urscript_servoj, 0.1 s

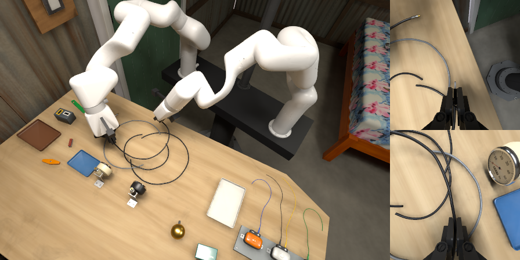R joints 0 43 7 76 17 57 -80, 727 -208 866, 7 34 -94, 97 -24 -1, 4. L joints 50 27 -9 103 37 36 -85, 513 -121 881, 5 -43 -90, -98 14 -13, 7. Camera 923 318 1637, -49 -30 -82, -62 78 9
servoj([-0.0018, 0.7446, 0.1255, 1.3221, 0.3014, 0.9937, -1.3983]) # right
rq_move(243) # right
servoj([0.8654, 0.4629, -0.1643, 1.7959, 0.6441, 0.6333, -1.4838]) # left
rq_move(236) # left

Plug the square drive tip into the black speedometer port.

servoj([-0.0254, 0.6999, 0.1344, 1.3619, 0.3606, 0.9551, -1.3458]) # right
rq_move(255) # right
servoj([0.9059, 0.4468, -0.2372, 1.7395, 0.4462, 0.7038, -1.4552]) # left
rq_move(255) # left
